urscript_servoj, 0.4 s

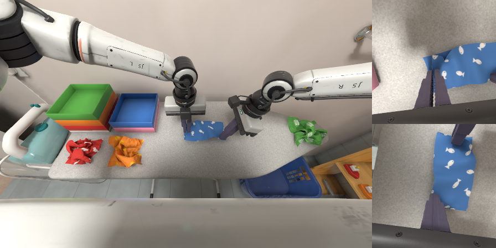R joints 111 48 -128 117 -78 50 149, 394 -153 897, 0 28 -96, 100 1 0, 0. L joints 105 9 -117 94 -75 63 -102, 426 -3 903, 0 -4 -100, 0 -100 4, 5. Torso joints 385. Base. Head 0 55. Camera 142 0 1343, 58 0 -82, 0 -100 0
servoj([1.9308, 0.8334, -2.2334, 2.0496, -1.3687, 0.8690, 2.6014]) # right
rq_move(255) # right
servoj([1.8360, 0.1566, -2.0385, 1.6403, -1.3065, 1.1039, -1.7809]) # left
rq_move(245) # left
set_torso([0.385])
set_base([0.000, 0.000, 0.0000])
set_head([0.0008, 0.9587])

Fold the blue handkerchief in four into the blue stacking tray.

servoj([1.9258, 0.8306, -2.2342, 2.0449, -1.3679, 0.8672, 2.5991]) # right
servoj([1.8387, 0.1854, -2.0560, 1.6588, -1.3083, 1.1283, -1.7983]) # left
rq_move(255) # left
set_base([0.000, 0.000, 0.0003])
set_head([-0.0006, 0.9576])
